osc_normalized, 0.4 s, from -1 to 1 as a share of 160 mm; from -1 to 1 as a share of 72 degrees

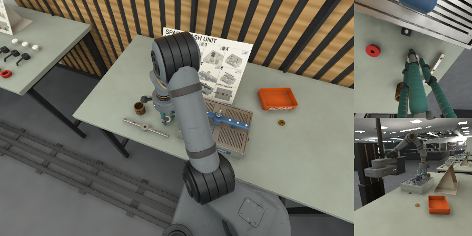R 373 387 836, 0 0 -100, -51 -86 0, 35. Base. Camera 2 192 1579, 46 17 -87, 35 -94 0

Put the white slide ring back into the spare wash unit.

[0.005, -0.043, 0.298, 0.000, 0.000, 0.000, 1.00, 0.000, 0.000, 0.000]
